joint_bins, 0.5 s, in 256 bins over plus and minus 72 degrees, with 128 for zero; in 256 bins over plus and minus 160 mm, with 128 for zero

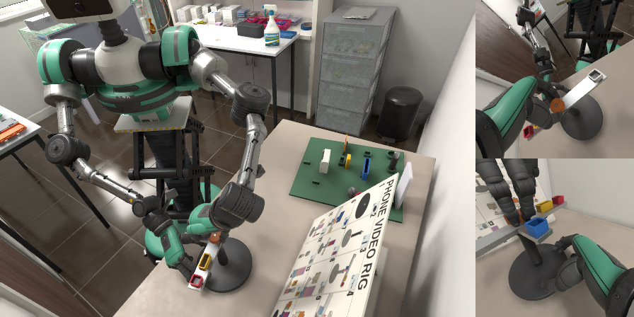R joints 62 -5 -86 58 17 -25 102, 528 276 30, -2 72 -69, 99 11 9, 72, tips 17 4 124, 24 90 126, 6 91 125, -10 40 66, -21 39 60. L joints 77 47 -62 55 108 -104 -102, 524 323 153, 0 0 -100, 40 92 0, 27, tips 12 -25 124, 23 -67 125, 6 -67 125, -10 -43 56, -22 -41 51. Torso joints 268. Base. Camera 869 474 721, -72 -14 -68, -7 99 -12

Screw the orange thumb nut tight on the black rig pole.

128 128 128 128 128 128 128 201 127 128 128 128 128 128 128 128 128 128 128 128 128 128 128 128 128 128 128 128 128 128 103 128 143 130 128 117 129 128 118 129 128 128 128 128 129 129 128 128 128 128
